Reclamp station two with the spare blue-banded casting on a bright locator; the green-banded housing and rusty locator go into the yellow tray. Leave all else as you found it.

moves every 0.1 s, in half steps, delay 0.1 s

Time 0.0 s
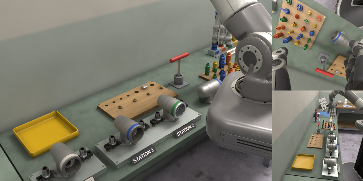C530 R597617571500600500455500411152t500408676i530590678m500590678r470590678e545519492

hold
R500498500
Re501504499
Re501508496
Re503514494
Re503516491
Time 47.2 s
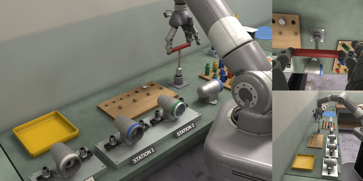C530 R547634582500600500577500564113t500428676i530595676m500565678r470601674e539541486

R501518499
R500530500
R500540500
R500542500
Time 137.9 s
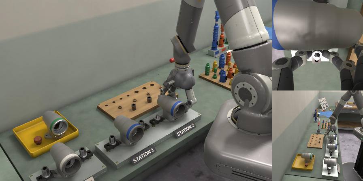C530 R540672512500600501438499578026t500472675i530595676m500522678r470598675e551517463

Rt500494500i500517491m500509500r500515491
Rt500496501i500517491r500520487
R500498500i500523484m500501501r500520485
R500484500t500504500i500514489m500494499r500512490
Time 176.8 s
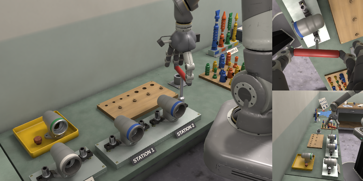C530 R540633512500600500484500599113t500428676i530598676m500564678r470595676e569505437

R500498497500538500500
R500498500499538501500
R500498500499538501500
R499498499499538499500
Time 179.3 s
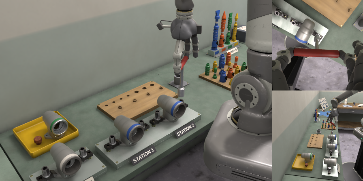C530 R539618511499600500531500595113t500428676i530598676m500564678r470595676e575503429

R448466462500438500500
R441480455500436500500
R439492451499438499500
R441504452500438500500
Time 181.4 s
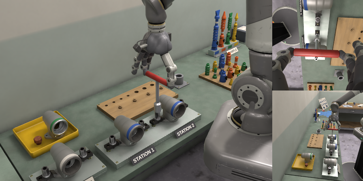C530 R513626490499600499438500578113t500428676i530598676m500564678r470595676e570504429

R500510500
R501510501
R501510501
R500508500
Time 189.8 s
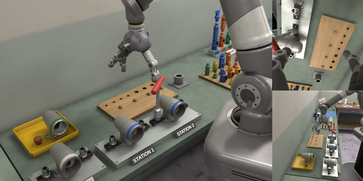C530 R500632512500600500419500558140t500417676i530624657m500581678r470625657e555510448

R533500416500464500500
R509500404500464500500
R479500400500462497500
R454500409500462497500t500499500
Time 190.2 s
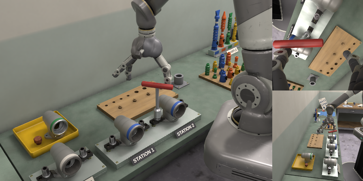C530 R504632491500600501404500529139t500418676i530624657m500581678r470625657e563506436

R433500428499464499500
R424500455497464500500
R423502485497464500500t500499500
R434502511499464501500
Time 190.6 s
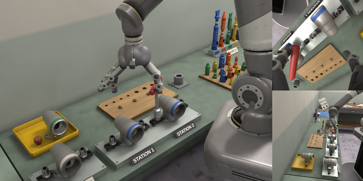C530 R490632480501600500400501505141t500417676i530624657m500581678r470625657e557507438

R458500535500462500500
R488500547500462500500t500501500
R520500549500464503500
R543500539500464503500
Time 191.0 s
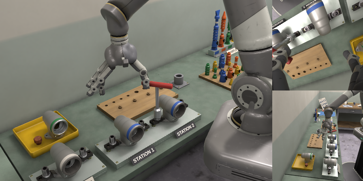C530 R483632488501600500403501476141t500417676i530624657m500581678r470625657e553509443

R561500517500462500500
R565500498500462500500t500500499
R560500483500464500500
R555500483501464499500
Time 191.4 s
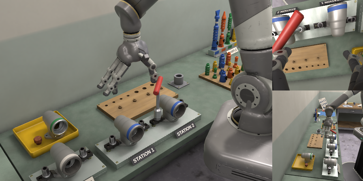C530 R496633491500600500414500449140t500418676i530624657m500581678r470625657e561507439

R551500502501464499500
R550500517500470500500
R549500519499484499500
R541500506t500500501
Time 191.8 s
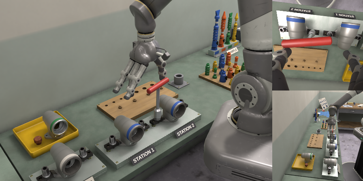C530 R507633492500600500429500430140t500418675i530624657m500581678r470625657e566505436

R531498491
R522500485
R511500491
R503500497
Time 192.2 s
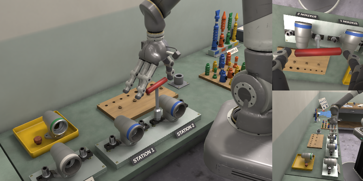C530 R514632490500600500429500430140t500417676i530624657m500581678r470625657e568504433

hold
hold
hold
hold
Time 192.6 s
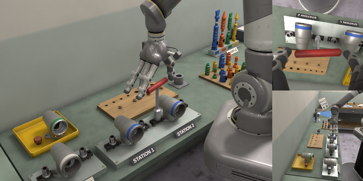C530 R514632490500600500429500430140t500418676i530624657m500581678r470625657e568504433

hold
hold
hold
R499498499500488500500t500505500m500496500
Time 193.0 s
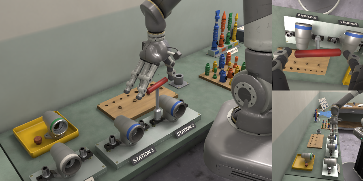C530 R514632490500600500429500430140t500418676i530624657m500581678r470625657e568504433

R497494497500480500500
R499496499500486500500m500496500
R500500500m500496500
R500504500t500501500
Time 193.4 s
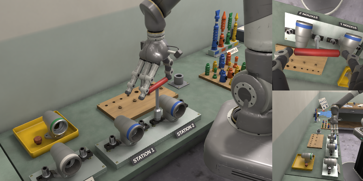C530 R513632489500600500436500423131t500422676i530624657m500576679r470625657e568504432

Rt500502500m500496500
Rt500503500m500496500
Rt500503500
Rt500503500m500496500
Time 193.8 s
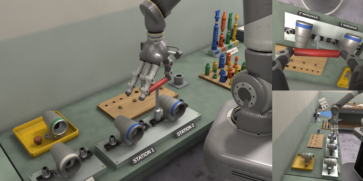C530 R513632489500600500436500423123t500425676i530624657m500571678r470625657e568504432

Rt500503500m500496500
Rm500496500
Rt500503500m500496500
Rt500501500
Rt500512501i500496503m500480501r500497502
Rt500523501i500493506m500464499r500494505
Rt500529501i500493506m500456497r500493506
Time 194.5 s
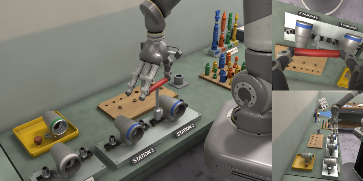C530 R513632489500600500436500423114t500428676i530621660m500566679r470622660e568504432

Ri500492506m500458496r500492506
Rt500531500i500492506m500455495r500492506
R500500500500502500500i500492506m500456495r500492506
R500500500500530500500i500492505r500492505
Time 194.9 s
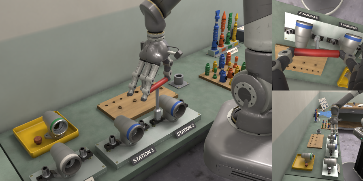C530 R513632489500600500436500424113t500429676i530612667m500565679r470613667e568504432

R500500500500566500500i500492505m500455495r500492505
R500500500500584500500i500493504r500492505
R499500501500588500500i500493504r500492505
R499500501501588501500
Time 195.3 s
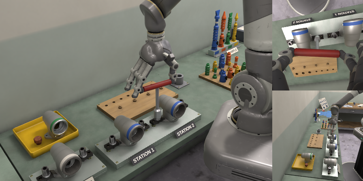C530 R513632490500600500404500471113t500429676i530603673m500565679r470603673e568504433

R500500500501588501500i500495503
R500500500500588500500
R499500501500588500500
R501500501500588500500
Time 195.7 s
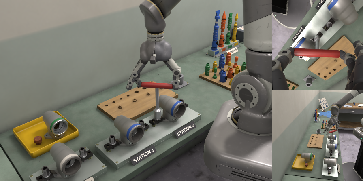C530 R513632490500600500407500538113t500429676i530599675m500565679r470599675e568504432

R503500500500588500500
R501500499500572500500
R500500500500550500500
R500500500500538500500
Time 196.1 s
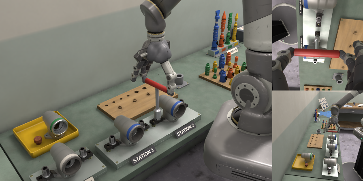C530 R513632490500600500440500580113t500429676i530598675m500565679r470599675e568504432

R500500500500536500500
R500500500500536500500
R500500500499538499500
R500500500499538499500
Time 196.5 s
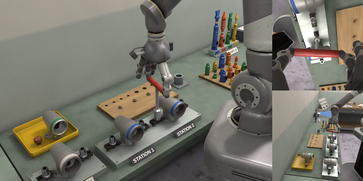C530 R513633490500600500468500595113t500429676i530598675m500565678r470599675e568504432

R500500500499536501500
R501498499499538501500
R501498499500538500500
R500500500500538500500
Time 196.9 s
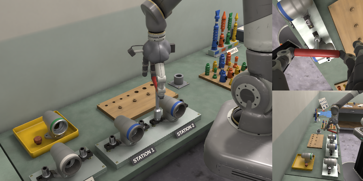C530 R514633490500600501496499600113t500429676i530598675m500565679r470599675e568504432

R500498500499538499500
R500498500499538499500
R500500500500538500500
R500498500499538501500
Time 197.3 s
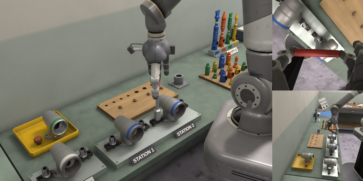C530 R514633490500600501521499598113t500429676i530598675m500565679r470599675e568504432

R500498500499540501500
R500500500500540500500
R500498500500540500500
R500498500499532501500
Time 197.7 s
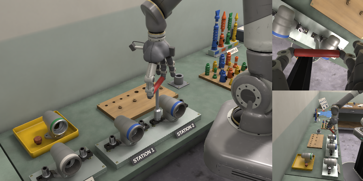C530 R514633490500600501547499588113t500429676i530598675m500565679r470599675e568504432

R500500500499522501500
R500498500500518500500
R500498500499518499500
R500500500497518500500
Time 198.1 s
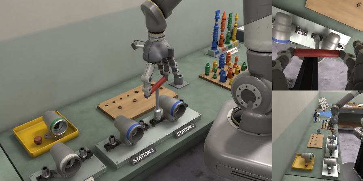C530 R514633490501600501557499582113t500429676i530598675m500565679r470599675e568504432

R500498500499518501500
R500500500500500500500
hold
hold
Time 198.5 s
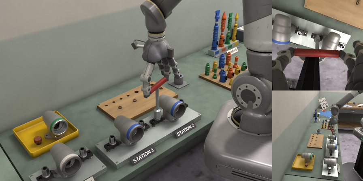C530 R514633490501600501557499582113t500429676i530598675m500565679r470599675e568504432

hold
hold
R500500500500492500500
R500496500500486500500
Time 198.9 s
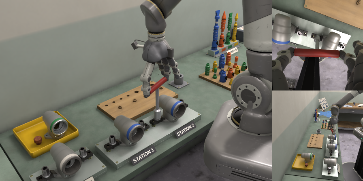C530 R514633490501600500556499583113t500429676i530598675m500565679r470599675e568504432

R500482500500490500500
R500466500
R500458500
R497460503
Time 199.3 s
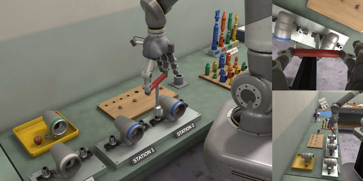C530 R514627490500600501552499585113t500429676i530598675m500565679r470599675e570504429

R476478522500502500500
R454498542500504500500
R438510562499508499500
R435512574499510501500
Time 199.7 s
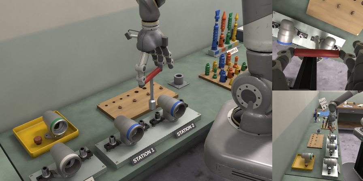C530 R505625498501600500555499583113t500429676i530598675m500565679r470599675e563506436

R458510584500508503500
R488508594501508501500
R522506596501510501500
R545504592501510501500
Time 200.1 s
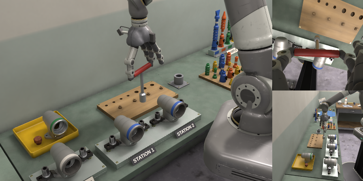C530 R501627518501600499561500580113t500429676i530598675m500565679r470599675e554511449

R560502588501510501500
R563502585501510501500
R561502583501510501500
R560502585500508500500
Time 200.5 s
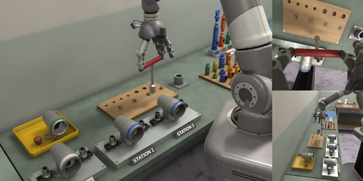C530 R514628537500600500566501575089t500437677i530598675m500550679r470599675e554514458

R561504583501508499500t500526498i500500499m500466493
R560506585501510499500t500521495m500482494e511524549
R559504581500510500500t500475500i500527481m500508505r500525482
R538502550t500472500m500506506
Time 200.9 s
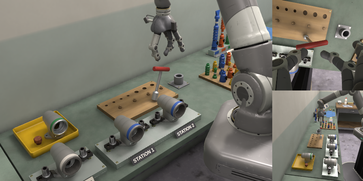C530 R528629555500600499571501570031t500462676i530603672m500516672r470604672e556520470

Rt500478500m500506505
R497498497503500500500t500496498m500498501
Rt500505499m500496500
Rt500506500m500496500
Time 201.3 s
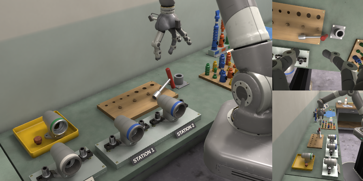C530 R529629557500600500572500570058t500441676i530624657m500522678r470624657e556521471

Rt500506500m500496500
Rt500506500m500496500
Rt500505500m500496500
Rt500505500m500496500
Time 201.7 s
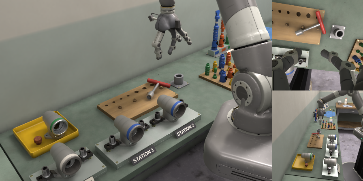C530 R529629557500600500572500570047t500447676i530625657m500517678r470624657e556521471

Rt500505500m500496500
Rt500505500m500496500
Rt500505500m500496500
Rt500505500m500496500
